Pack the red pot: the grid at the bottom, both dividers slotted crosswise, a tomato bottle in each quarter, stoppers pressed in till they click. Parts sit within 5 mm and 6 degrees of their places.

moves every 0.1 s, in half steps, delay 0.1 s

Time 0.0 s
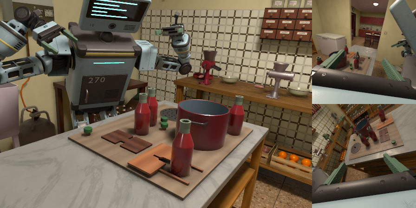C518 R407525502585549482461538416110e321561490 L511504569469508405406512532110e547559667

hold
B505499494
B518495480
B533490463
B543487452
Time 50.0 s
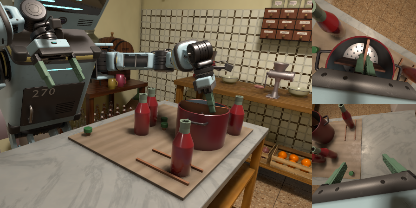C518 R440543415553581476459500409105e353519382 L555571451532594488464500407005e510537528

L500532500
L500530500
L500526500
L500518500
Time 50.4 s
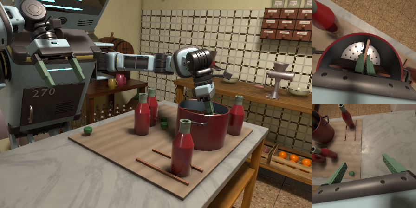C518 R440543415553581476459500409105e353519382 L555578451532594488464500407005e511541529

hold
hold
hold
hold
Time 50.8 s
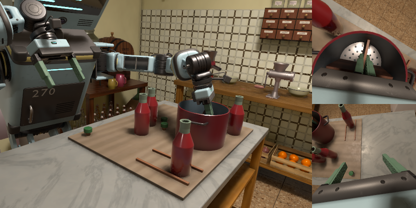C518 R440543415553581476459500409105e353519382 L555581451532594488464500407005e511542529

hold
hold
L500502500500500500521
hold
hold
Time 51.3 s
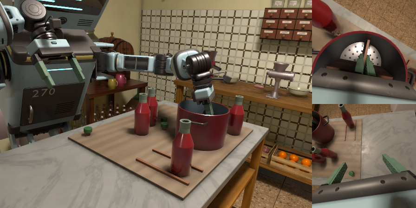C518 R440543415553581476459500409105e353519382 L555581451532594488464500407007e511542529

hold
L500494500
L500484500
L499468498
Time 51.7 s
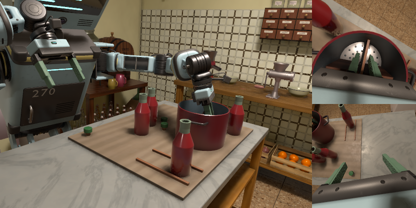C518 R440543415553581476459500409105e353519382 L555581451532594488464500407026e511542529

L499446498
L493434493498502497500
L479434471495510492500e494464490
L464446447491520489500
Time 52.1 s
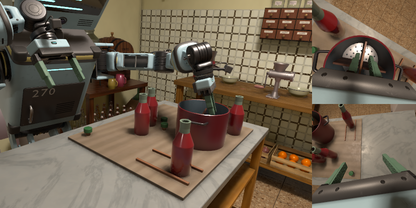C518 R440543415553581476459500409105e353519382 L554570450532594487464500407026e510537528

L453466430489526486500
L448484422487528483534
L447488420485530484500
L446488418485530484500
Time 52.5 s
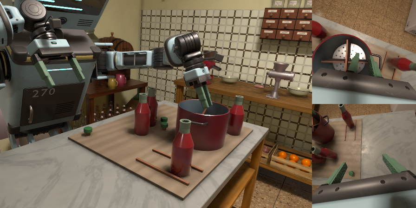C518 R440543415553581476459500409105e353519382 L545562436539588474448498415034e509534524

L445488421485530484500
L444488419485532484500
L445486421485530484500
L443486422487528483500
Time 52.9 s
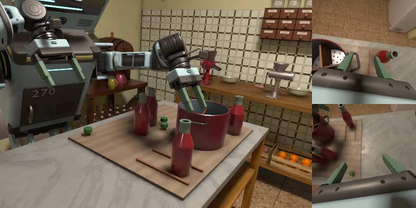C518 R440543415553581476459500409105e353519382 L533559418541580455429497430060e507535518

L450488430488526484500
L459490443490522488500
L474494462493514493500
L484496479495508496500
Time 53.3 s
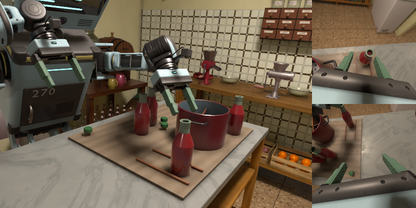C518 R440543415553581476459500409105e353519382 L522557403539570441417500445060e503536511

hold
L499500498
hold
hold
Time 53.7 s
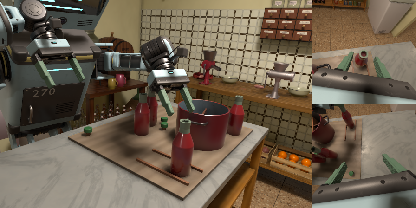C518 R440543415553581476459500409105e353519382 L521556400538568438415500448060e503536510

L502510496
L505520490
L512534481500502500500
L515540476
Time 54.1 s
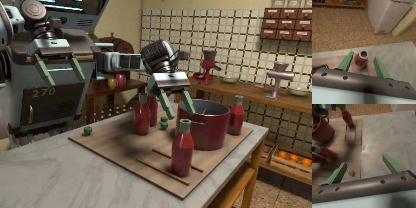C518 R440543415553581476459500409105e353519382 L521559399538568438415500448060e502537509

L513536480
L508524486
L503510493
hold
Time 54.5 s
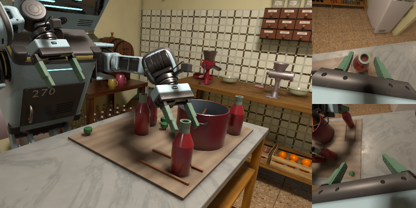C518 R440543415553581476459500409105e353519382 L524566395537568438414500449060e501541506

hold
L500500500500500500460
L500500500500500500460
L500500500500500500460
hold
L500500500500500500460
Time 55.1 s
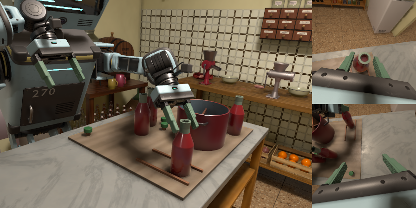C518 R440543415553581476459500409105e353519382 L524566395538568437414500449048e500541506

L500500500500500500460
hold
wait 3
L500490500
L501478502
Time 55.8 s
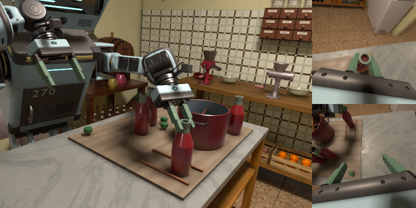C518 R440543415553581476459500409105e353519382 L524566395538568437414500449029e501541506

L500454504500498500500
L500434512
L503416527499494498500
L506414543499490498500e512450530
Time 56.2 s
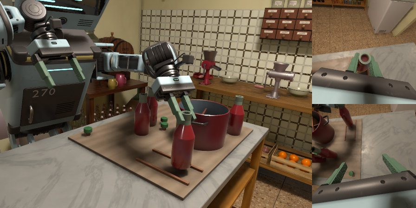C518 R440543415553581476459500409105e353519382 L524558396538569438415500448029e500537505

L509416556497490499500
L512424564498490501500
L513430570500490500500
L512434571500488500500
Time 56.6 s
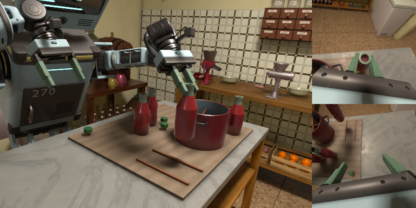C518 R440543415553581476459500409105e353519382 L526541407542569441419500442029e503528513

L509444566499490498500
L507454555499492498500
L506470539500494500500
L503480524498496501500
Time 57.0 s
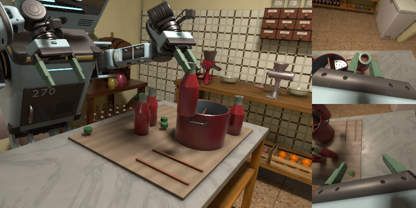C518 R440543415553581476459500409105e353519382 L528529421547569445423501436029e506522522

L502490511
hold
hold
hold
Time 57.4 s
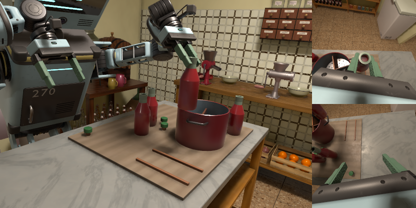C518 R440543415553581476459500409105e353519382 L529527424548569445425500434029e506521524

L509498506
L521498515
L540498529
L555498538
L566498544
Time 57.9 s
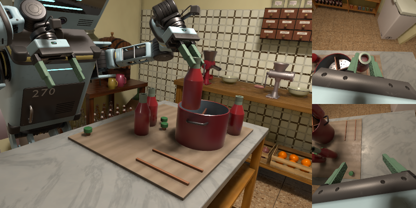C518 R440543415553581476459500409105e353519382 L533527427548569445424500434029e508522527

L568500544499498498500
L565504542
L557512537
L537526524
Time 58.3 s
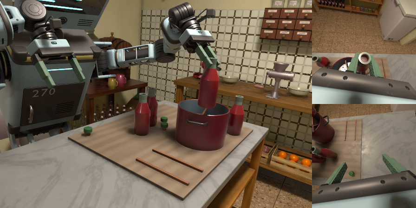C518 R440543415553581476459500409105e353519382 L548528437549568445425500434029e510525535

L515538512
L502544503
L498550501
L498560501
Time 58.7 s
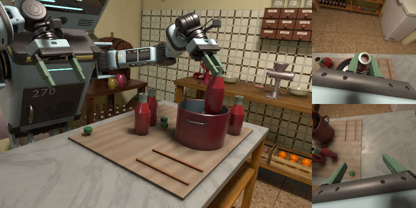C518 R440543415553581476459500409105e353519382 L553536440549568445425500434029e512530539

L500568500e506526520
L500570500
L498566501
L498560501
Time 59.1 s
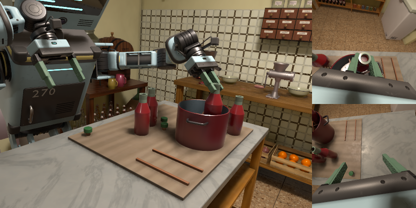C518 R440543415553581476459500409105e353519382 L553550440549568445425500434029e513536543

L499550503
L498532501
L498518501
L498506501
